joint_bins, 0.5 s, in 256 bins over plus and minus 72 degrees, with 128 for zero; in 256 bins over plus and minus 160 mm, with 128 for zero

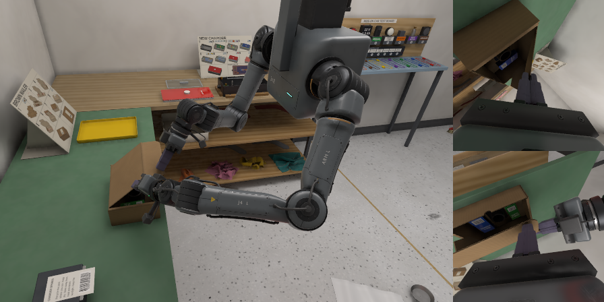R joints 20 -3 -43 105 23 -88 28, 524 57 1016, 54 24 -81, 2 96 29, 0. L joints 33 37 -42 87 -38 1 -17, 607 88 976, 47 -78 -41, 62 -3 78, 4. Torso joints 487. Base. Camera 578 874 1632, -27 -78 -56, -95 29 5

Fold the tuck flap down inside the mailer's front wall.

124 120 137 115 123 137 122 1 128 128 128 129 128 128 128 0 128 128 128 128
